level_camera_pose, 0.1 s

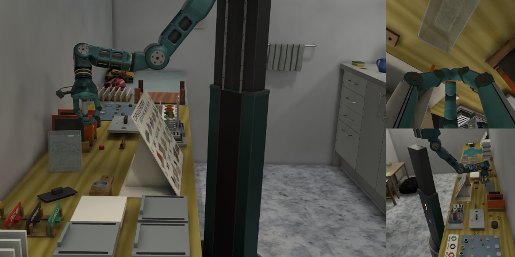R -366 453 1649, 5 100 7, -15 -6 99, 4, tips 0 -8 151, 5 3 151, -14 8 152. Base. Camera 620, 1 27 96, 100 -3 0
R408613662505600507485494599004t500500500i500500500m500500500 B500500500

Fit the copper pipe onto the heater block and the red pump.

R402610674504600509469493595000t500507496i488494493m514492492
